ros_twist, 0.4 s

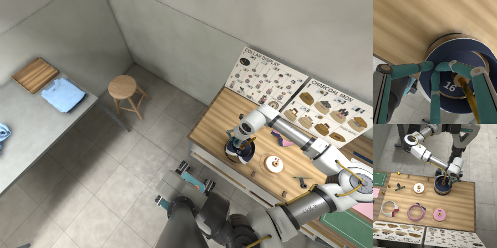R 425 -55 128, 1 0 -100, 6 -100 0, 0, tips 0 -9 199, 3 3 199, -5 4 199. Base. Camera 64 26 1035, 29 21 -93, 58 -82 0

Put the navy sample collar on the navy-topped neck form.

twist: {linear: {x: -0.003, y: -0.001, z: -0.046}, angular: {x: 0.00, y: 0.00, z: 0.00}}
gripper: {position: 0.010}
thumb: {thumb_x: 0.000, thumb_y: 0.000, thumb_z: 0.000}
index: {index_x: 0.000, index_y: 0.000, index_z: 0.000}
middle: {middle_x: 0.000, middle_y: 0.000, middle_z: 0.000}
cmd_vel: {linear: {x: 0.000, y: 0.000}, angular: {z: 0.000}}
